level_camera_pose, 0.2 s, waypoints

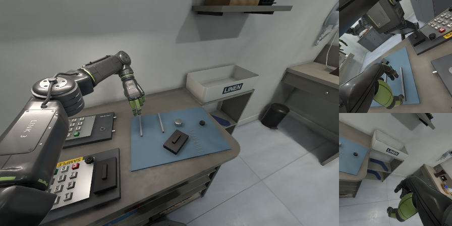R 436 233 172, 0 100 -1, 18 1 98, 28, tips 15 17 124, 15 77 125, 6 43 74, -10 40 66, -21 39 60. L -169 376 464, 1 100 -1, -52 1 85, 49, tips 15 -15 124, 24 -79 125, 7 -79 125, -10 -40 66, -21 -39 60. Base. Head 10 41. Camera 468, 0 65 76, 100 0 0
R609558293500600499518501598028t500500500i500500500m500500500r500500500l500500500 L458594366501600499448501585049t500500500i500500500m500500500r500500500l500500500 B500500500 E500500

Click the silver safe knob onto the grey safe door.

L471594365501600499444501583049r500500499
